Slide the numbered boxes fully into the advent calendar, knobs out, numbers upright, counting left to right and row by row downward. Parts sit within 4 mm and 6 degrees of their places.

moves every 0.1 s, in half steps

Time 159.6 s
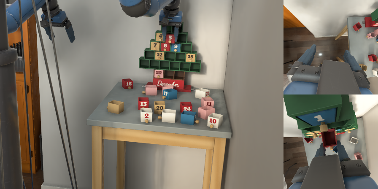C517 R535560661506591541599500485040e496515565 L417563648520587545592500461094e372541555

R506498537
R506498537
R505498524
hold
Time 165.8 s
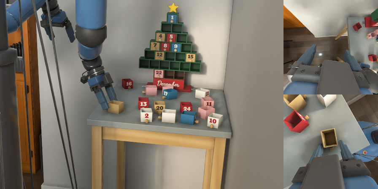C517 R474620596541588478453500412050e462538536 L417563648520587545592500461094e372541555

hold
hold
R500494500
R502468501
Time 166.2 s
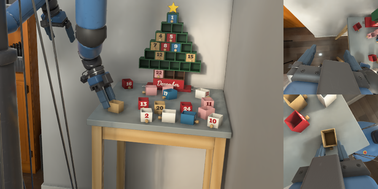C517 R474618596541588478453500412040e462538536 L417563648520587545592500461094e372541555

R506440502498496499500
R522424516498482499500
R543422533500464500500
R565430553500446500500
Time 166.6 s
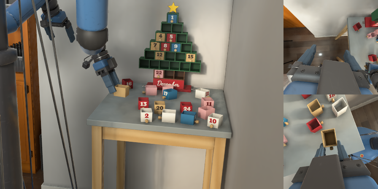C517 R481602601544589487471500404040e464539531 L417563648520587545592500461094e372541555

R581440571498432499500
R587446578501426498500
R589446578501424498500
R587446578501424498500
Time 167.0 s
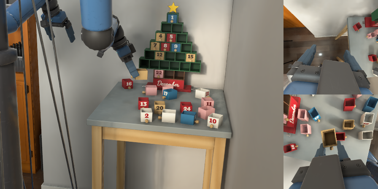C517 R500590619545589512527499404040e468539531 L417563648520587545592500461094e372541555

R582446578503424499500
R580446577502424501500
R581446575500424500500
R581446575501424498500
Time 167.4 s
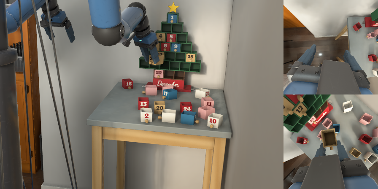C517 R517578636530589535575500434040e475536538 L417563648520587546592500461094e372541555

R578448574501426498500
R572452567500430500500
R562456559500438500500
R542468546501458498500
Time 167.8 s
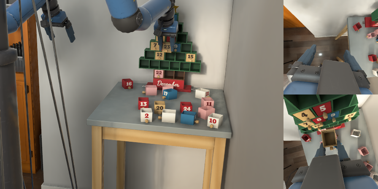C517 R532568651510588545597500478040e489527552 L417563648520587545592500461094e372541555

R524482532501478498500
R509492515500490500500
hold
hold
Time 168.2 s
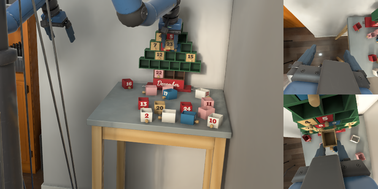C517 R534567654507588546599500485040e493523556 L417563648520587545592500461094e372541555

hold
R500500500
R500506500e498508499 L500506500e499508497
R500518500e498520499 L500518500e499520497
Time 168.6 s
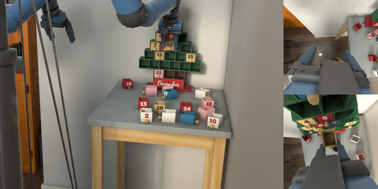C517 R534568654507588546599500485040e493524556 L417564648520587546592500461094e372541555

R500530500e498532499 L500532500e500532500
R500540500e498540499 L500542500e499540497
R500550500e498542499 L500550500e498542495
R500550500e498542499 L500548500e498542495
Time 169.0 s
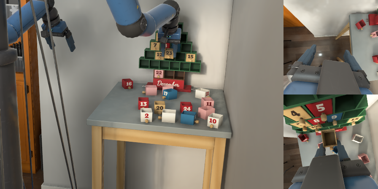C517 R534578654507589546599500485040e493532556 L417574648520587546592500461094e372549555

R500542500e498542499 L500540500e499540497
R500538500e500540500 L498538499e500540500
R500538500e500540500 L498538499e499540497
R500538500e498540499 L501540498e499540497
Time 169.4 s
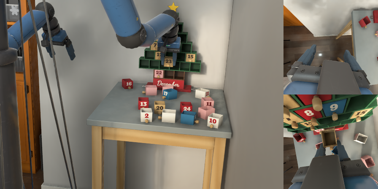C517 R534587654507588546599500485040e493541556 L417583648520587546592500461094e372558555

R498538499e498542499 L501538498e501540498
R498540499e498542499 L500540500e500540500
R500538500e500540500 L500538500e500540500
R500538500e500540500 L500538500e500540500
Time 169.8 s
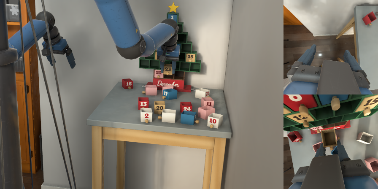C517 R534596654507588546599500485040e493550556 L417592648520587546592500461094e372568555

R500538500e500540500 L500538500e500540500
R500538500e500540500 L500538500e500540500
R500530500e500540500 L500530500e502540501
R500518500e500532500 L500520500e501532503
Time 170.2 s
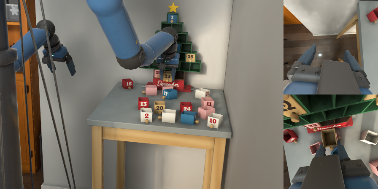C517 R534604654507589546599500485040e493559556 L417600648520587545592500461094e372576555

R500506500
hold
hold
hold
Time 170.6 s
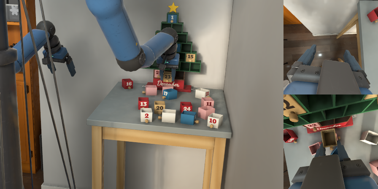C517 R534604654507588546599500485040e493561557 L417600648520587545592500461094e372578555

hold
R504502517
R507502531
R504500526
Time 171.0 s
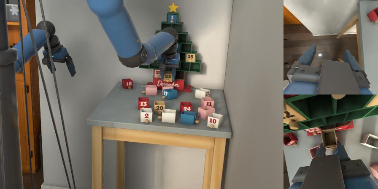C517 R535605658507589546599500485040e494558560 L417600648520587545592500461094e372578555

R502500516
R504498521
R505498530
R506500537
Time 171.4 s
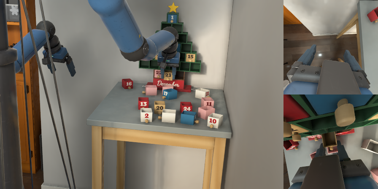C517 R536605664507589546599500485040e496554564 L417600648520587546592500461094e372578555

R508502538
R505498524
hold
hold
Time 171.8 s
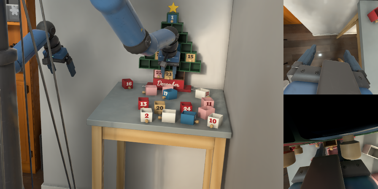C517 R536605668507589546599500485040e497548569 L417600648520587545592500461094e372578555

hold
hold
R500502500500500500516
hold
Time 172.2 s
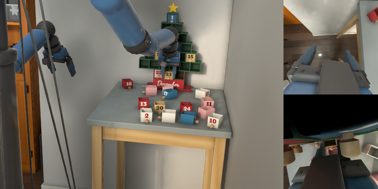C517 R536605668507588546599500485040e497548569 L417600648520587545592500461094e372578555

hold
hold
hold
hold
R500500496
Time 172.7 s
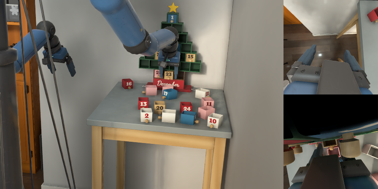C517 R536605668507588546599500485056e497548569 L417600648520587545592500461094e372578555

R496502479
R488508460
R472512462
R458514476
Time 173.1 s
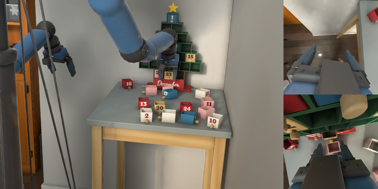C517 R533606662507588546599500484056e494556563 L417600648520587545592500461094e372578555

R460510496
R470506514
R489502526
R502502531
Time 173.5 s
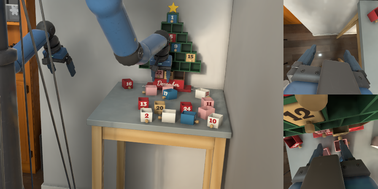C517 R527608663507589546599500485056e491556563 L417600648520587545592500461094e372578555

R504500526
R503498514
R500498504
hold
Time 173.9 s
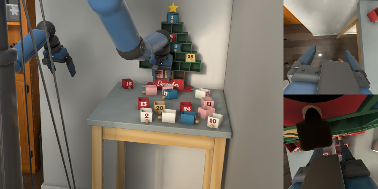C517 R528608667507589546599500484056e492553566 L417600648520587545592500461094e372578555

hold
R501500503
hold
R501498498501502498500
R499496476501512498500
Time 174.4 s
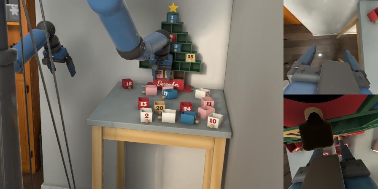C517 R528608667508588546599500484056e492553566 L417600648520587545592500461094e372578555

R498496447500526500500
R503496425502550501500
R508498412502572501500
R508500412500578500500
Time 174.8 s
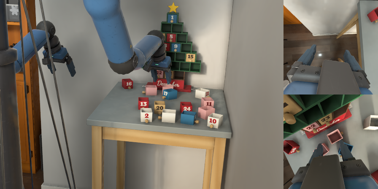C517 R529607652523588541586501449056e486565554 L417600648520587545592500461094e372578555

R506502422500574500500
R507504442500556500500
R505506463498536499500 L500500500
R501506481498518499500
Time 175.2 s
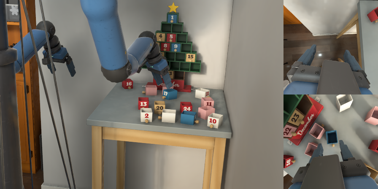C517 R530608639538588527557500418056e482569548 L417600648520587545592500461094e372578555

hold
hold
hold
R505530504
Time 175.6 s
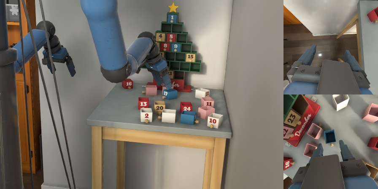C517 R530609638539588526555500417056e481569548 L417600648520587545592500461094e372578555

R510558506500498500500
R509554504
R505534504
R502516501
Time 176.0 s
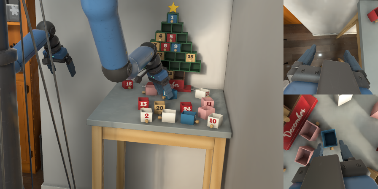C517 R532620639539588526556500417056e482568548 L417600648520587545592500461094e372578555

R500504500
hold
hold
R500500500500500500478
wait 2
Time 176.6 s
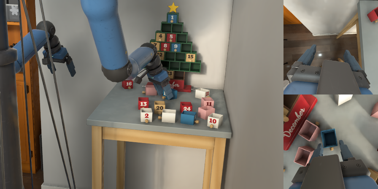C517 R532620639539588526556500417052e482568548 L417600648520587545592500461094e372578555

hold
hold
hold
R500494500
R500470500
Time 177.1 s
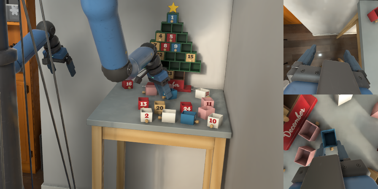C517 R532619639539588526556500417040e482568549 L417600648520587545592500461094e372578555

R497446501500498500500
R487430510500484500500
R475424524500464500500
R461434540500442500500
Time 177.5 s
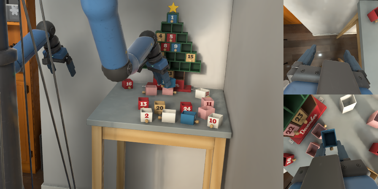C517 R529605642535588532567500426040e482568549 L417600648520587545592500461094e372578555

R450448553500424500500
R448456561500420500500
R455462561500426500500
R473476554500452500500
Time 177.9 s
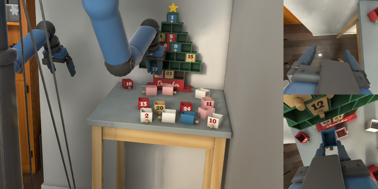C517 R518595654512588545597500474041e485564555 L417600648520587545592500461094e372578555

R490488544500478500504
R496496524500492500500
R500498506
R501500498500500500504
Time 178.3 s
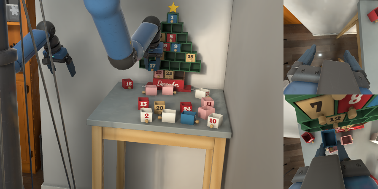C517 R517593660508588546599500484040e486560560 L417600648520587545592500461094e372578555

hold
hold
hold
hold
R501500509
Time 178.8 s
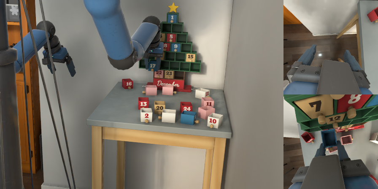C517 R517594660508588546599500484040e486560560 L417600648520587545592500461094e372578555

R503500519
R505500528
R506500533
R507498535
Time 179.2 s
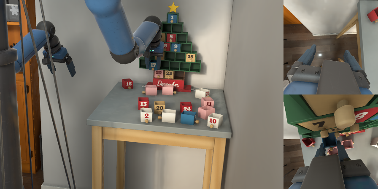C517 R518594667508588546599500484040e487556565 L417600648520587545592500461094e372578555

R507498535
R504498521
R501498507
hold
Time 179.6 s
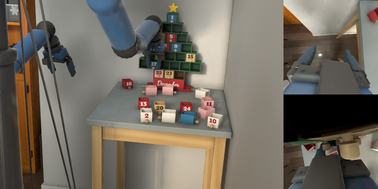C517 R519594671508588546599500484040e488552569 L417600648520587545592500461094e372578555

hold
hold
hold
R500500500500500500516
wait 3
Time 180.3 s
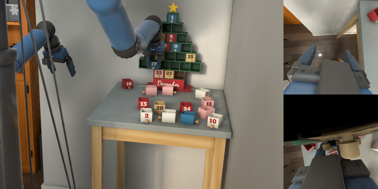C517 R519594671508588546599500484044e488552569 L417600648520587545592500461094e372578555

hold
hold
R497502486
R493506465
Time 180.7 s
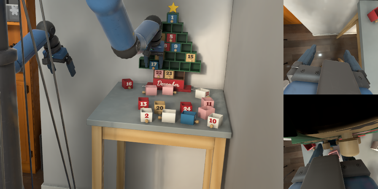C517 R518594670508588546599500484056e488553568 L417600648520587545592500461094e372578555

R502510453
R525512456
R536512472
R533508494
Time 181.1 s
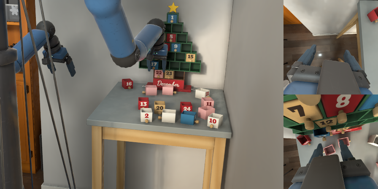C517 R523596661508588546599500484056e489559561 L417600648520587546592500461094e372578555

R524506515
R514500530
R507498531
R503498519
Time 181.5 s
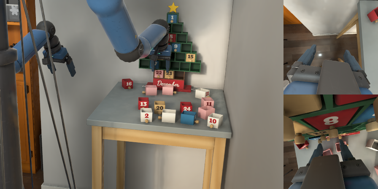C517 R526597667508588546599500484056e491554566 L417600648520587545592500461094e372578555

R501498509
R500498504502500501500
hold
hold
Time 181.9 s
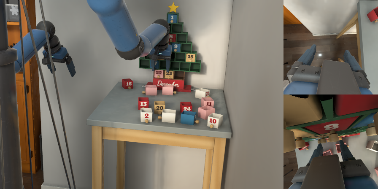C517 R526597667507588546599500485056e492553567 L417600648520587546592500461094e372578555

hold
R493498486500514500500
R484500472500530500500
R471512471500556500500
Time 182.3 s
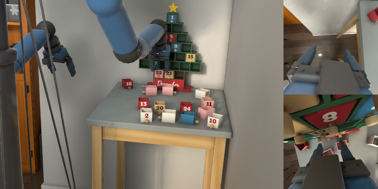C517 R525597664512588545597500474056e489556564 L417600648519587545592500461094e372578555

R463522476500580500500
R457526478500592500500
R455526477500596500500
R457524480500594500500
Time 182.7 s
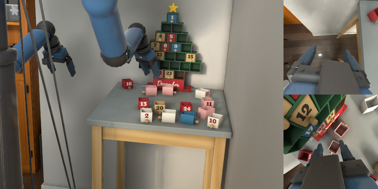C517 R516603659537589528560500420056e478559564 L417600648520587545592500461094e372578555

R459524479500588500500
R467522482500568500500
R477518488500546500500
R488510493500524500500
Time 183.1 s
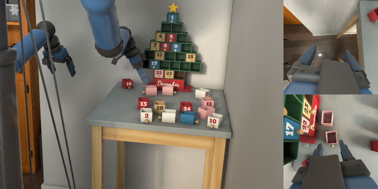C517 R509608655547588505511500401056e474552572 L417600648520587545592500461094e372578555

R495502496500508500500
hold
hold
R506530502500502500500
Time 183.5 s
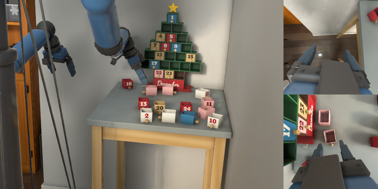C517 R508608654547588503507500400056e473551573 L417600648520587545592500461094e372578555

R512558503500504500500
R511554500
R506536500
R503518499502500501500
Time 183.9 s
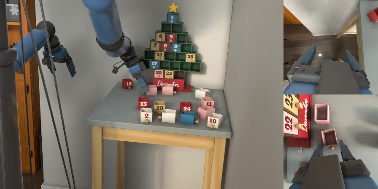C517 R510619655547588502505500400056e474547576 L417600648520587545592500461094e372578555

hold
hold
hold
R500500500500500500478
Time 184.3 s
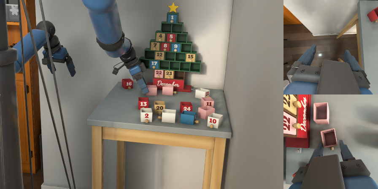C517 R510620655547588503505500400056e474548576 L417600648520587545592500461094e372578555

hold
hold
hold
hold
hold
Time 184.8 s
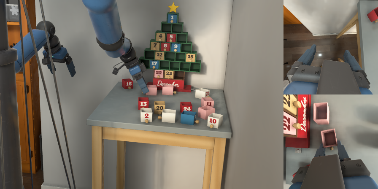C517 R510620655547588503505501400041e474548576 L417600648520587545592500461094e372578555

hold
hold
R500494500
R500466500
R503436499499496502500
